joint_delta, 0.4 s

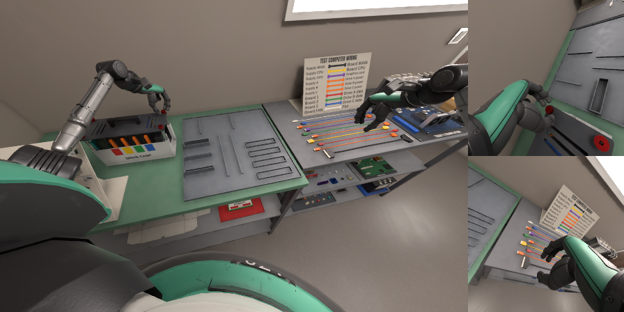R joints 51 38 -28 83 49 -79 3, 609 -274 236, 0 -1 -100, 96 27 -1, 28, tips 15 25 124, 24 68 125, 7 68 125, -10 40 66, -21 39 60. L joints 36 52 -9 73 60 -71 -18, 559 489 184, 0 2 -100, -99 15 1, 25, tips 15 -27 124, 24 -67 125, 6 -67 125, -10 -40 66, -21 -39 60. Torso joints 367. Base. Head 17 49. Camera 85 23 571, 61 19 -77, 28 -96 -1

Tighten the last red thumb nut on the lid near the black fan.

R500500500502499499502500t500500500i500499500m500500500r500500500l500500500 L458495485605281482903499t500501500i500501500m500500500r500500500l500500499 B500500500 E500499
